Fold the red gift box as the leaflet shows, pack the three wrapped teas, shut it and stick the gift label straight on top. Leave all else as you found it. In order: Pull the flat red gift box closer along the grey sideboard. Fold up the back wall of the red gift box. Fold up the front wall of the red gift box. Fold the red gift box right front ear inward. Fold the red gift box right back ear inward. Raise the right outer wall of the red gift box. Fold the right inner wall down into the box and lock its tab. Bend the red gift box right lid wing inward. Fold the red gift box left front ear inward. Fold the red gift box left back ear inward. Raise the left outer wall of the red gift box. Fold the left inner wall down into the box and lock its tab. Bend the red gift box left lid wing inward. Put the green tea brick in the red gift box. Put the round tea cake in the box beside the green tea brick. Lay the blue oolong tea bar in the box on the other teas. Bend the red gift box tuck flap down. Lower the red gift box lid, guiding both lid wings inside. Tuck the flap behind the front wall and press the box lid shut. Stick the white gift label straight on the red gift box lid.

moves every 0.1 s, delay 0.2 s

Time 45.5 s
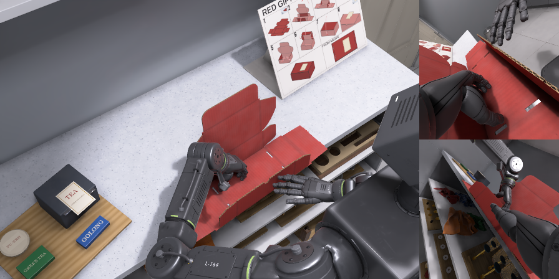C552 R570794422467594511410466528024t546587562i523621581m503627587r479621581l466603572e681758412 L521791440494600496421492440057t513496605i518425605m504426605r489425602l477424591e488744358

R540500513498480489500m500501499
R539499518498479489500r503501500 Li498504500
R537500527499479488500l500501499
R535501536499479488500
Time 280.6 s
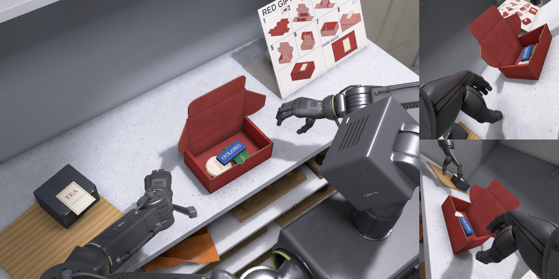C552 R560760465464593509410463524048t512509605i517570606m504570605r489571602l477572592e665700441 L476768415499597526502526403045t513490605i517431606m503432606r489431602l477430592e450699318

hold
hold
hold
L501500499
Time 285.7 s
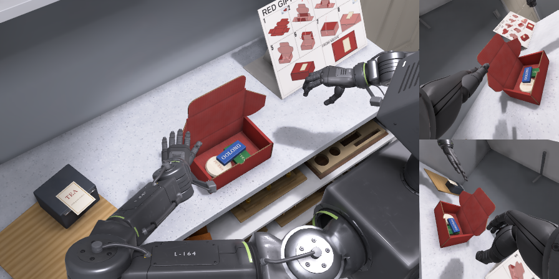C552 R576738472464593509410463523048t512509605i517570606m504570605r489571602l477572592e680678448 L490746421499597526501526403025t548413562i523380582m504372586r485379582l467397572e466677325

Rt546543482i504538487m500533498r499523498l497508497 Lt499500500
Rt534558467i504538481m500546488r497538489l492522489
Rt501560461i503525484m500542480r496540481l491527483
Rt489540472i501512490r497527483
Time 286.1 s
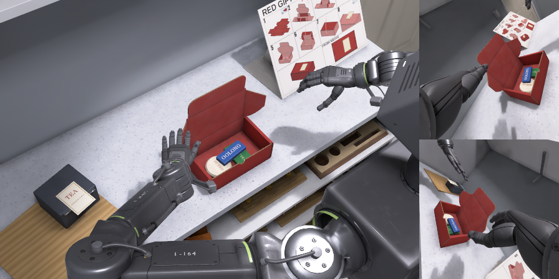C552 R576738472464593509410463523044t559547590i521605595m503602604r488593600l474581589e680678448 L490746421499597526501526403025t546413563i523380581m504371585r485378581l466397572e466677325

Rt487519487i501507493m500512489r499512491
Rt493506496i501505495r500505495l499503497
Rt496503499
Le499509496
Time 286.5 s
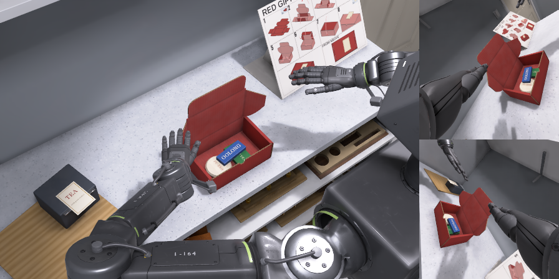C552 R576738472464593509410463523025t549586563i522619583m503628586r485620584l467601574e680678448 L490746421499597526501526403025t546413563i523380581m504371585r485378581l466397572e466677325

Le501518491
Rt498500501 Le502526489
Rt497501500 Le503530488
Rt498501500 Le503528487
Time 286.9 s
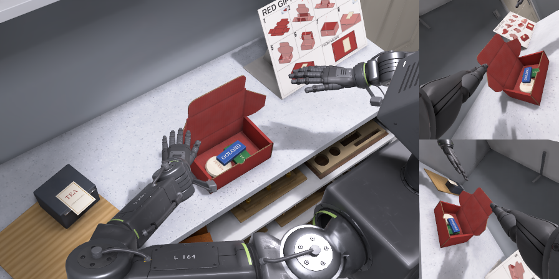C552 R576738472464593509410463524025t547587562i523621581m503629586r485621582l467602574e680678448 L490746421499597526501526403025t546413563i523380581m504371585r485378581l466397572e466681322

Le504528488
Rt502499500 Le505528489
Rt501500500 Le506529490
Le508532491
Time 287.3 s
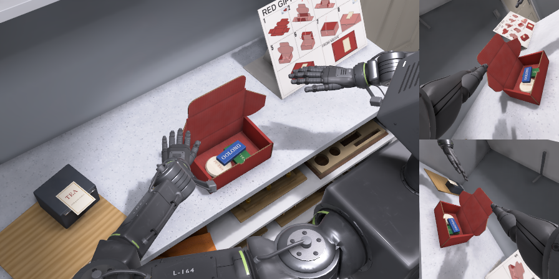C552 R576738472464593509410463523024t545588562i523621581m503629586r485621582l467602574e680678448 L490746421500597526501526403025t546413563i523380581m504371585r485378581l466397572e467690319

Rt501500500 Le509532493
Le510532493
Le510530494
Rt501499500
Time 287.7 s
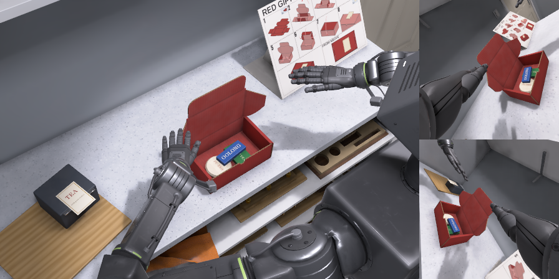C552 R576738472464593509410463523025t547587562i523621581m503629586r485621582l467602574e680678448 L490746421500597526501526403025t546413563i523380581m504371585r485378581l466397572e470700316

hold
Rt499500500
Rt499500500
hold
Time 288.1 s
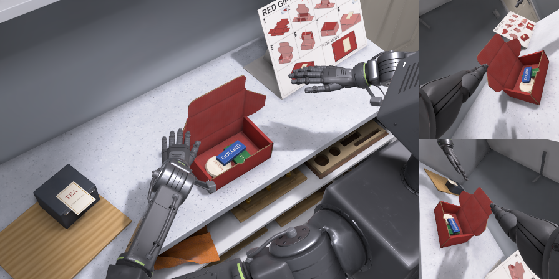C552 R576738472464593509410463523025t546587562i523621581m503629586r485621582l467602574e680679448 L490746421500597526501526403025t546413563i523380581m504371585r485378581l466397572e471705315

hold
R488501497501502502500 L503501500500496494500
R475503494502505504500 L504503500500492487500
R462504492503507506500 L506504501501489481500
R451504491504510508500 L506505501501486477500
R442503490504511510500 L508505502501484473500
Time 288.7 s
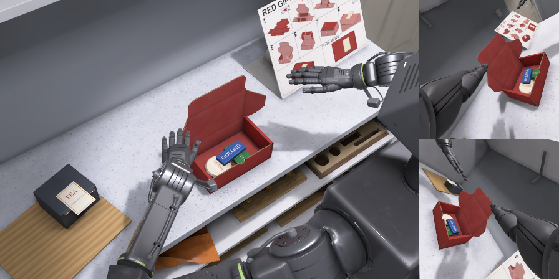C552 R572739471463592511411461525025t546587562i523621581m503629586r485621582l467602574e676681452 L491747421506596526508526404025t546413563i523380581m504371585r485378581l466397572e472706315

R436503489505513512500 L508504503500482470500
R434503488505513512500 L508503505501482468500
R434504489505513512500 L506501506501482468500
R435504492505512510500 L505500506501481468500
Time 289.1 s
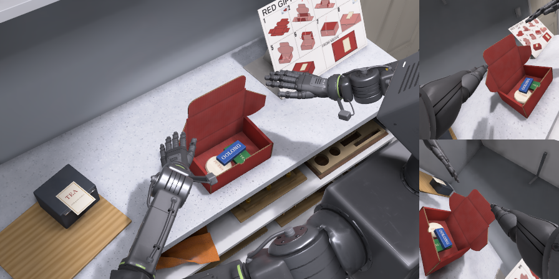C552 R553740468456588520419452534025t546587562i523621581m503629586r485621582l467602574e660691461 L494748423529591530532520407025t546413563i523380581m504371585r485378581l466397572e473710314

R437504499503509507500e433527511 L503499507501481468500
R442504506502507504500e437518507 L502498507501481468500
R453508508e449513503 L501496508501481468500
R466511506501503501500e462511500 L499496509501482469500
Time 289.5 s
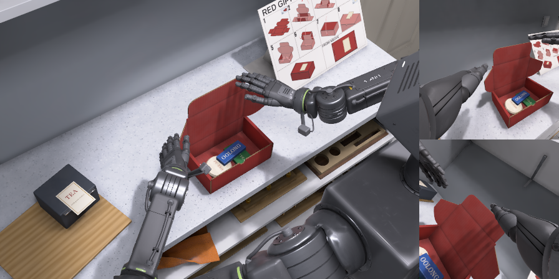C552 R532742467450582529429442541025t546587562i523621581m503629586r485621582l467602574e639701465 L496748425552575540556505417025t546413563i523380581m504371585r485378581l466397572e475714314

R486513496 L497495509500482469500
R503513486 L495494510501482469500
R515513477l500501499 L492494509501481468500
R519515473l500501499 L491495509501481469500
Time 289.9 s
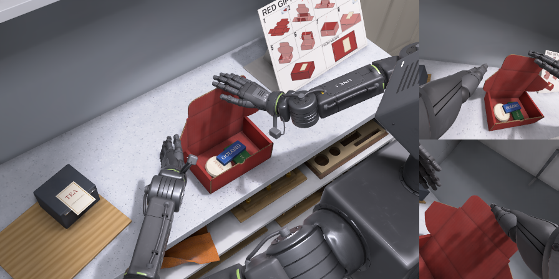C552 R521745468450581531432441543025t546587562i523621581m503629586r485621582l466603573e630705464 L496746429566554553569483430025t546413563i523380581m504371585r485378581l466397572e478718314

R519520473500500499500i500501499l501500500e508513494 L492497507500486477500
R517526476l501499501
R515532480l501498502 L498499502
R513538484497500497500
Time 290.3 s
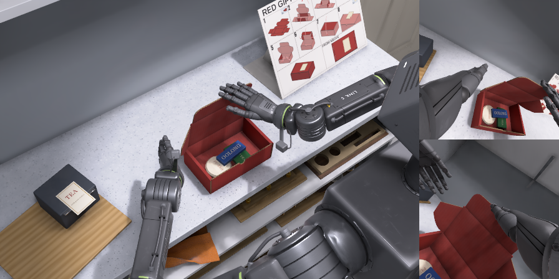C552 R527748460449580533433440543026t546587562i523623578m503629585r485622581l466607567e634709462 L493744432568531566573461443025t546413563i523380581m504371585r485378581l467397572e480722315

R512542489495499494500i499497503l500496505
R512538492492499490500i499497503r500499502l500496504e501505498 L500500501500500500500
R510527496488500483500i499498502r500500501l500496504e495490506
R507516501485500478500l500497502e487477512
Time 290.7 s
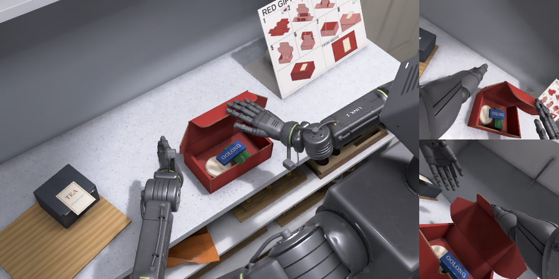C552 R531759455451581532431442543026t546587562i523622580m503629585r486622582l467605570e635714460 L493744432568530567573460444025t546413563i523380581m504371585r485378581l467397572e480722315

R504507503487500481500r499500500l500498501
Rr499498502l499501498
hold
Rr498497503
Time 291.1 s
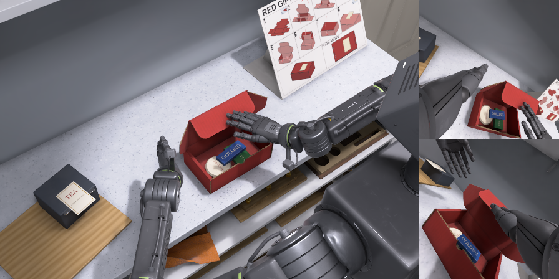C552 R533765454468592521422462549027t546587562i522620581m504632581r486624579l467600576e632709463 L493744432568530567573460444025t546413563i523380581m504371585r485378581l466397572e480722314

Rm499496505r498497503
R502501500m499496505r498498501l500502497
R506495495500501507500m499495506r498498502
R512488490500501515500m499495506r498499500
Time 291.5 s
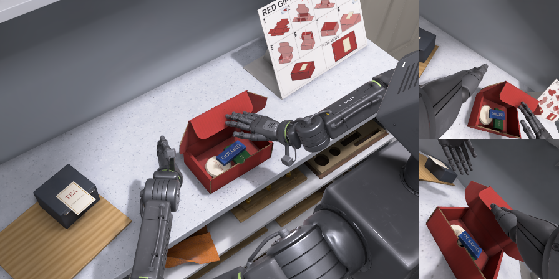C552 R534765454470593519421464550026t546587562i522620581m504631583r486622582l467601575e632708463 L493744432568530567573460444025t546413563i523380581m504371585r485378581l466397572e480722314

R518481483493502520500
R522477480484503521500r499500498
R524475480476504520500m500498502r499501497e541499491
R523476483472505519500m500502498r499501496e540495491
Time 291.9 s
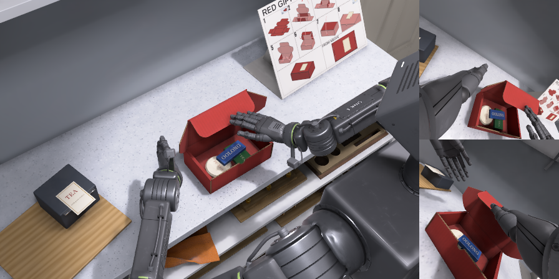C552 R537761451457589517427455552024t546587562i522620581m503626588r485620584l467601575e641711460 L493744432568530567572460444025t546413563i523380581m504371585r485378581l466397572e480722314

R520480493470506516500m501503497r500503495
R516486506469508513500r501503496
R514490517468509510500m500501498r501501499
R513492524468510508500
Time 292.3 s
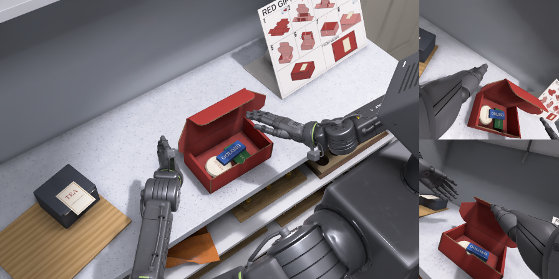C552 R543754446440580494440461569025t546587562i522620581m504628587r484621581l467601574e653709458 L493744432568530567573460444025t546413563i523380581m504371585r485378581l467397572e480722314

R512491527468511508500
R512491529468511508500
R512491532469511507500
R513490533469511507500
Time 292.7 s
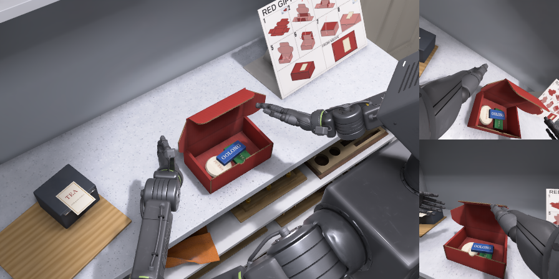C552 R546751453432568474451484586025t546587562i522620581m503628586r485621581l467601574e660705456 L493744432568530567573460444025t546413563i523380581m504371585r485378581l467397572e480722314

R513490536469511507500
R514490538469511508500l500502498
R514490540468511508500
R514490540470510507500l500502498
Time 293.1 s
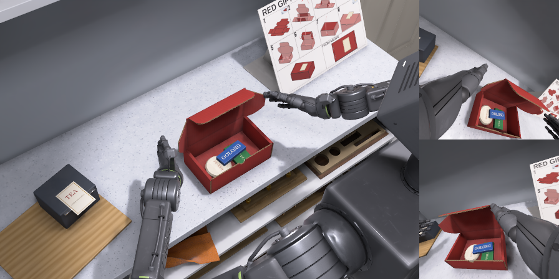C552 R550747463423551461462513592025t546587562i522620581m503629585r485621581l467601574e664700456 L493744432568530567573460444025t546413563i523380581m504371585r485378581l467397572e480722314

R511492531478508505500l499502498
R507494519488505503500l499502498
hold
R501499500
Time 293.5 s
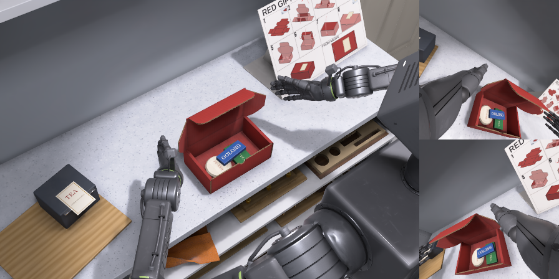C552 R554744475416532456470539587025t546587562i522620581m503629585r485621581l466603572e665693458 L493744432568530567573460444025t546413563i523380581m504371585r485378581l467397572e480722314

Rl500499500
R500500498500500500500l500499501
R494499502499502501500 L499499506501498498500
R482498509496508504500 L497498521503493495500
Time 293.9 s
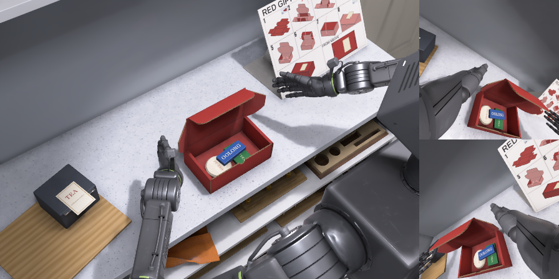C552 R554744476415531457471540587025t546587562i522620581m503629585r485621581l466604571e665692458 L493744432568530567573460444025t546413563i523380581m504371585r485378581l467397572e480722314

R470497515493513507500e480532502 L495496535504488491500
R462496520491516509500e474541501 L493496544505485489500
R460495523491518510500e470545498 L493495546506483488500
R459494523491518510500e467550494 L493495546506482488500
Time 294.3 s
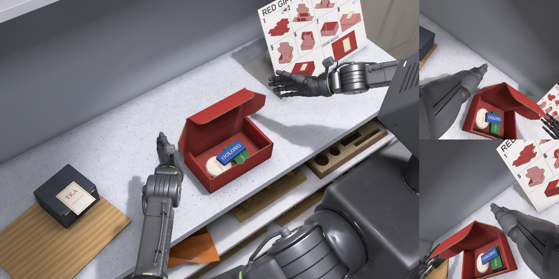C552 R548743479411525463476543587025t546587562i522620581m503629585r485621581l466604571e660700458 L492743440564524573574457449025t546413563i523380581m504371585r485378581l467397572e484729322

R464495515492516509500e468550490 L499495540505484490500
R471497500494511506500e475544487 L510496528504489493500
R480498486e483536486 L521497515
R486499475e489527487 L528498505
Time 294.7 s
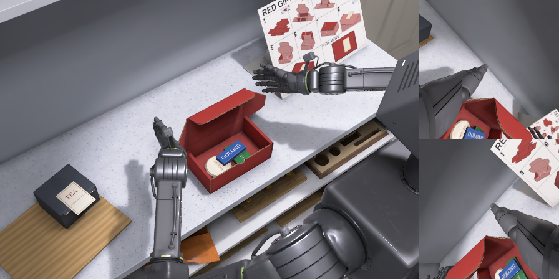C552 R534741487403512477486550586025t546587562i522620581m503629585r485621581l466604571e650715456 L489741455553512584576450459025t546413562i523380581m504371585r485378581l467397572e493738335

R487499472e490523488 L530498502
R485499473e487523488 L530499503500500500500l500502502
R482499476l501499501e484522488 L528500507
R480499479 L526500511
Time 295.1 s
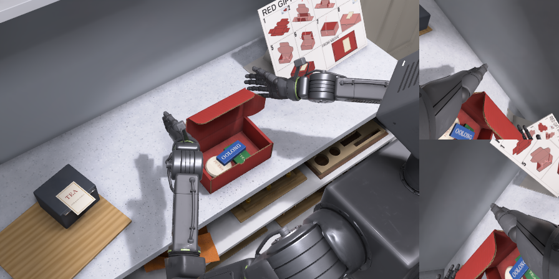C552 R529741480403511480489551585025t546587562i522620581m503629585r485621581l466604571e647723452 L498741457550510586577449461025t546413563i523380581m504371585r485378581l467396572e499743338

R485500479 L524500507l500499499
R495502477l500498503 L523502496l499500500
R506504474r500498503l499496505 L522504485l499501501
R512505471r499496506l499495506e512516482 L521506478r499503504l498502502
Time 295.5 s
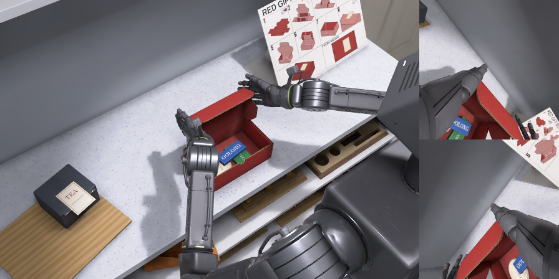C552 R524741474402512481490551586025t546587562i522620581m503629585r486624578l467606568e643728449 L505741460550511586577449462025t546413563i523380581m504371585r485377579l467394569e504745340

R514508471r498495507e514517479 L521508476r499504506l498503503
R514510472r497494508 L520511477r498505507
R513514473l499495506 L520514478r497506508l499506506
R512517475r496493508 L519517480r496505507l500506507
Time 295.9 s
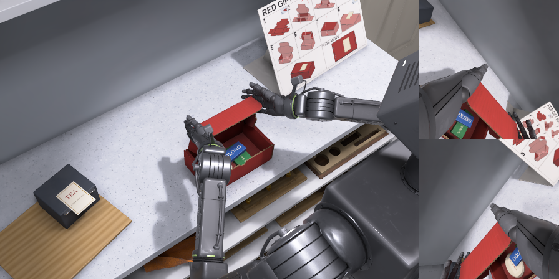C552 R529743466402512482490550586025t546587562i522620581m503629585r488626576l467605569e648733443 L511743453549512586578450462025t546413563i523380581m504371585r488374576l466394567e509748333

R511520476r496492510l500495505 L518520481r496506507
R510522477r495492510e510515476 L516523482r494507509
R509524479r493492509e509516474 L515524484r493508510
R508526480r492491511l502497503 L514526485r491508510
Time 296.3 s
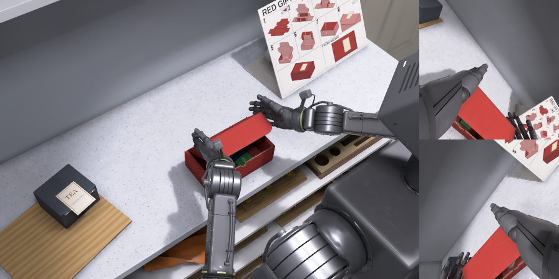C552 R534748460402513482490550586025t546587562i522620581m503629585r491626577l465603572e653737436 L516748447549512586578450462025t546413563i523380581m504371585r490373575l465397571e514751326

R506523483m500499501r490490511l503497504 L512523488r491509511l502503504
R503516488r489490511 L509516493r491510512l503503504
R500508492r488490511 Lr490511513
Rm500500501r487489511l504498503 Lr491512513
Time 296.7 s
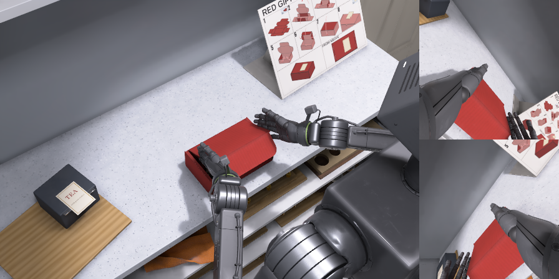C552 R537756455402512482490549587025t546587562i522620581m504628586r492624579l464602572e655741429 L519756442549512586578451462025t546413563i523380581m504371585r490373575l464397571e518752321

R501501498r486489511l504498502 L501501499r491513514l504503504
R508501503m500501500r485489511 L494500494r491513514l504503503e486494494
R515501508r485488511l505498502 L487499489r490514514l504502503e479490488
R521501512r486490509l505499501 L482499485r490514513l504501501
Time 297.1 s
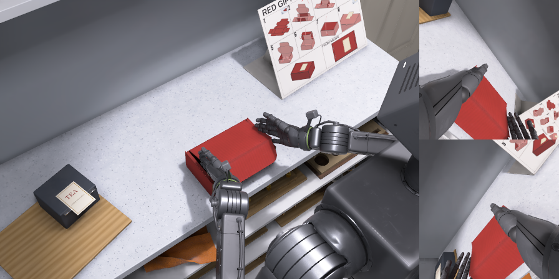C552 R537757455402512482490549587025t546587562i522620581m504628587r492623581l465602573e656741429 L519757441549512586578451463025t546413563i523380581m504371585r488375578l465398573e517752320

R520500511r486490507l504499502 L483499486r493512509
R514500508l501501500 L488499490r496508505l500499498
Rr492499499l498502498 Lr502497498l498498498
Rr495502497 Lr504493495l498499499
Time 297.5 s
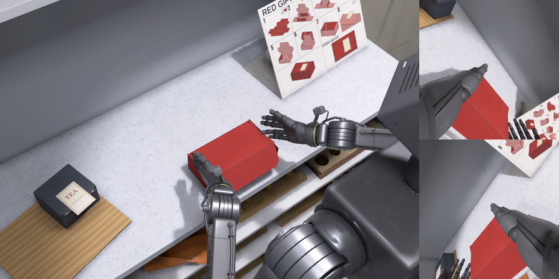C552 R543757458402511481489550586025t546587562i522620581m504629586r479609593l470601574e662736431 L514757437550510586577449461025t546413563i523380581m504371585r478390592l469400575e511748315

Rr496504496l498501498 Lr506491493l498498498
Rr499505495 Lr506492493
Rr502506495 Lr504494494
Rr507506496
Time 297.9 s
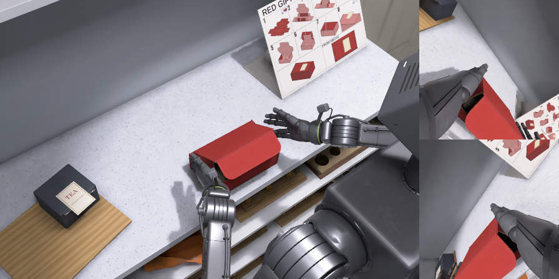C552 R544757459402511481489551585025t546587562i522620581m504629586r474611591l467603572e662736431 L513757437550510586577449461025t546413563i523380581m504371585r482383586l467397572e511748315

Rr507507495
R500499498r506506495 L500500499
Rr505503497
hold
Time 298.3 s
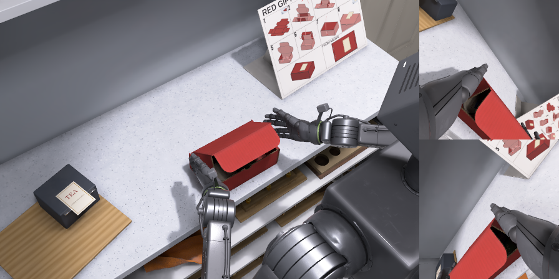C552 R544757459402510481489551585025t546587562i522620581m504629586r481619584l467603571e662736431 L513757436550510586577449461025t546413563i523380581m504371585r485378582l466397571e510748315

hold
hold
Re498506492
Re496514481
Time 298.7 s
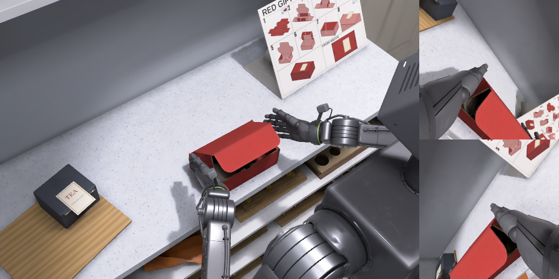C552 R544757459402510481489551585025t546587562i522620581m504629586r485621582l467603571e662736431 L513757436550510586577449461025t546413563i523380581m504371585r485378582l466397571e510748315

Re493522470
Re489525464
Re486526460
Re482525458
